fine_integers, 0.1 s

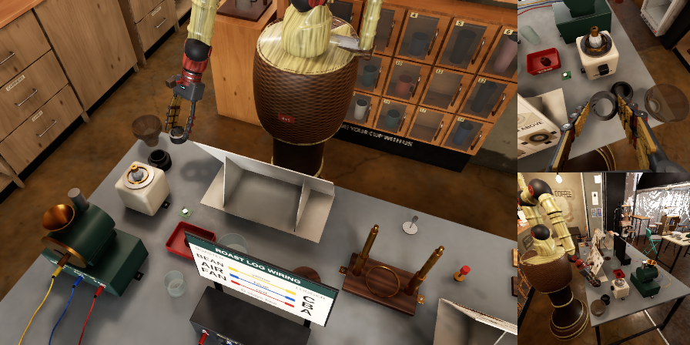R 393 -317 168, 49 -15 -86, -29 -96 0, 58. Camera 1122 297 1062, -57 -25 -78, -38 92 -2
39334,-31739,16765,29221,-4295,8004,5812

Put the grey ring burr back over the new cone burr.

43309,-32579,20895,29516,-3736,8110,4990
